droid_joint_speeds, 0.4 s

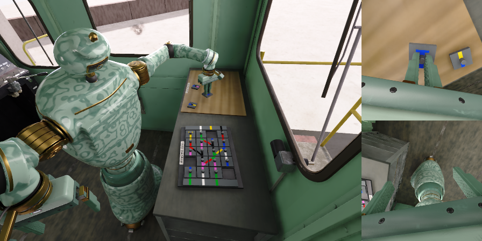R joints 152 74 -106 122 -115 141 -144, 363 -340 251, 0 1 -100, -64 -77 -1, 110. L joints 104 96 -87 114 129 -115 24, 375 497 79, 0 0 -100, -53 -85 0, 11. Torso joints 239. Base. Camera 667 -315 662, -38 62 -69, 88 48 -5

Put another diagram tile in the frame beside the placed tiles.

[0.00, 0.00, 0.00, 0.00, 0.00, 0.00, 0.00, 0.00, 0.22, -0.65, -0.26, 0.03, -0.02, 0.09, 0.30, 1.00, 0.001, 0.000, 0.000, 0.000]
